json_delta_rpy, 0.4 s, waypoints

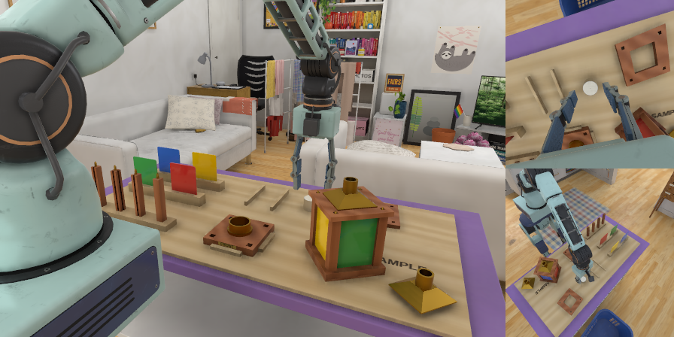R 617 -130 78, 0 0 -100, 1 -100 0, 62. Base. Camera -166 -337 406, 85 40 -34, 42 -91 0

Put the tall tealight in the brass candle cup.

{"arm": {"position": {"x": -0.9, "y": -0.9, "z": -26.1}, "rotation": {"roll": -0.4, "pitch": 0.1, "yaw": 0.0}}}
